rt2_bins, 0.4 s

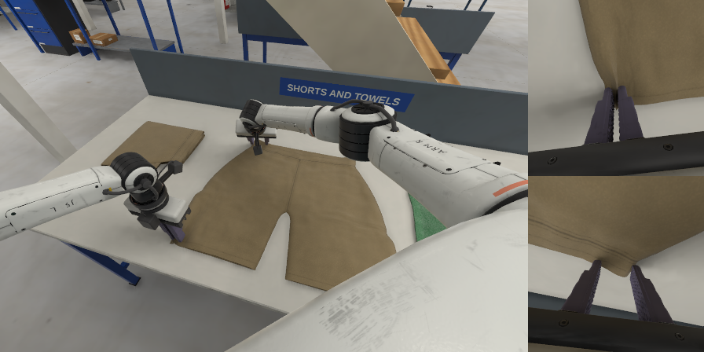R 732 -301 830, 50 -28 -82, 50 87 0, 45. L 482 64 815, 0 0 -100, -67 -74 0, 8. Base. Head -26 49. Camera 140 -34 1364, 59 -29 -75, -44 -90 0

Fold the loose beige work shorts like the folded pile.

0 128 128 128 128 128 128 165 126 125 129 129 129 128 241 128 128 128 128 128
